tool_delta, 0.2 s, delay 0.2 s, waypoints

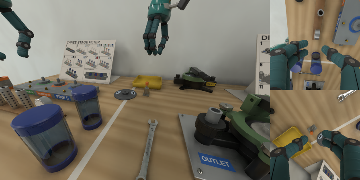R 79 8 363, -1 100 1, -71 0 -70, 30, tips 0 -24 145, 12 23 146, -12 23 147. L -297 8 230, 1 100 1, 19 -1 98, 28, tips 0 23 145, 12 -23 147, -12 -23 147. Base. Head 0 25. Camera 215, 0 42 91, 100 0 0

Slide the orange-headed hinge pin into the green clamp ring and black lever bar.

R488494523500500499499t500500500i500499500m500499500 L501500500500500499501t500499500i500500500m500500500 B500501500 E501500
